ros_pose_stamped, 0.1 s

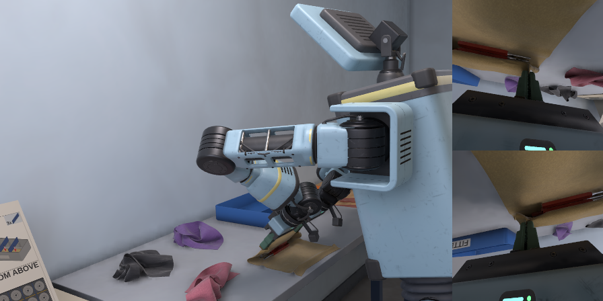R 380 -95 57, 67 0 -74, -1 100 0, 2. L 381 93 57, 68 -1 -73, 1 100 0, 3. Base. Camera -379 1241 534, 61 -78 -14, -79 -61 -5
right_pose: {position: {x: 0.3801, y: -0.0947, z: 0.0570}, orientation: {x: -0.003, y: 0.932, z: 0.001, w: 0.362}}
right_gripper: {position: 0.0022}
left_pose: {position: {x: 0.3806, y: 0.0931, z: 0.0573}, orientation: {x: 0.005, y: 0.931, z: -0.002, w: 0.365}}
left_gripper: {position: 0.0026}
base: {forward: 0.0000, left: 0.0000, turn_left: 0.000}

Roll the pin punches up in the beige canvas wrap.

right_pose: {position: {x: 0.3801, y: -0.0948, z: 0.0571}, orientation: {x: -0.002, y: 0.932, z: 0.001, w: 0.363}}
right_gripper: {position: 0.0152}
left_pose: {position: {x: 0.3806, y: 0.0931, z: 0.0572}, orientation: {x: 0.001, y: 0.931, z: -0.001, w: 0.365}}
left_gripper: {position: 0.0136}
base: {forward: -0.0002, left: -0.0001, turn_left: 0.000}
